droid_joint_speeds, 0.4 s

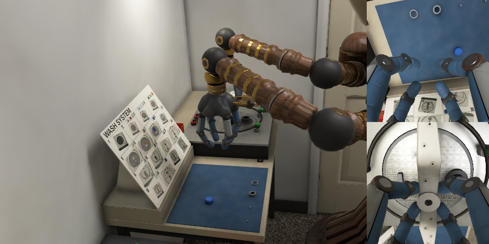R joints -68 106 75 98 72 102 17, 637 -46 1024, 0 0 -100, -64 77 0, 41, tips 0 -30 178, 31 2 178, 2 31 177, -28 -1 177. L joints 60 107 -72 100 111 -104 -14, 639 334 1049, 0 0 -100, -50 86 0, 45, tips 0 32 179, 32 0 179, -1 -32 179, -32 0 179. Torso joints 97. Camera 507 1494 1679, 19 -88 -43, -98 -17 -10

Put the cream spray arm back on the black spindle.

[0.01, -0.02, 0.02, 0.01, 0.02, -0.02, -0.01, 0.87, 0.003, 0.000, 0.000, 0.000, 0.000, 0.000, -0.003, 0.000, 0.000, 0.000, 0.003, 0.000, 0.00, 0.00, 0.00, 0.00, 0.00, 0.00, 0.00, 0.77, 0.000, 0.000, 0.000, 0.000, 0.000, 0.000, 0.000, 0.000, 0.000, 0.000, 0.000, 0.000, 0.000]
